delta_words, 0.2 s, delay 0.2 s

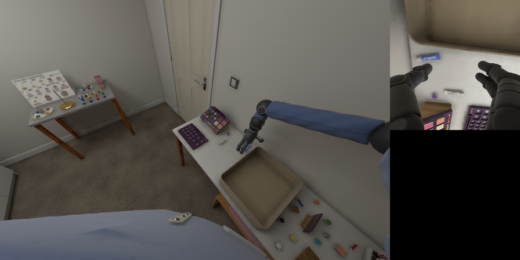R 374 821 536, 2 100 -1, -77 1 -63, 103, tips 0 -64 176, 15 62 178, -15 61 178. Base. Camera 967, 0 76 65, 100 0 0

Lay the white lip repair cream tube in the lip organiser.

R left 66 down 30 away 78 tipaway 0 open 1t500500500i500500500m500500500 B500500500
